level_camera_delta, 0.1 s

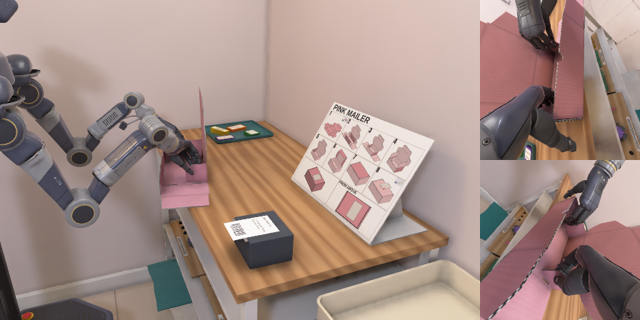R -168 522 1180, 52 85 4, -10 1 100, 0, tips 15 42 123, 22 54 126, 5 53 125, -13 51 121, -28 49 109. L -270 531 1391, 23 92 33, -77 -3 64, 88, tips 15 5 125, 21 -98 125, 4 -99 126, -12 -99 122, -28 -97 106. Base. Camera 1419, 0 38 93, 100 0 0

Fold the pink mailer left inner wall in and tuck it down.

R497513500498499503500t507539476i497475488m500489495r501494498l500500500 L510501513503515492499t501499500i500500500m500500500r499500500l498504502 B500500500
